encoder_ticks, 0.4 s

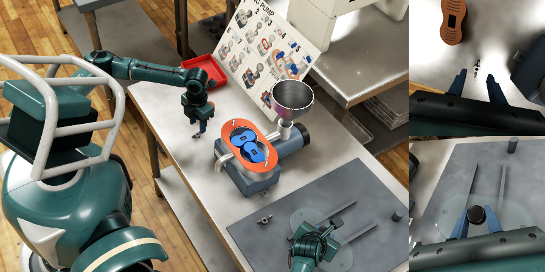R joints 63 60 -82 94 -125 32 28, 591 -292 55, 67 24 -70, 33 -94 -1, 33. L joints 68 45 -75 92 75 -89 -126, 495 232 60, 0 -1 -100, 15 -99 1, 42. Torso joints 385. Base. Camera 23 -556 1172, 33 52 -79, 85 -53 0
2761,2736,1111,3115,631,2409,2365,33,2823,2556,1190,3091,2901,1038,613,42,385,0,0,2048

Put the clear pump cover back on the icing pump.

2832,2762,1118,3174,680,2484,2360,1,2823,2557,1191,3093,2901,1038,614,42,384,0,0,2048
